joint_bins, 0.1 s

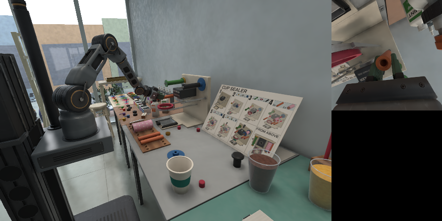R joints -35 39 108 -134 36 -9, 588 269 188, 89 10 -45, 2 97 26, 23. Torso joints 510. Base. Camera 151 -766 452, 39 87 -32, 90 -43 -7

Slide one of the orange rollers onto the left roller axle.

129 129 126 128 127 128 37 128 128 128 128
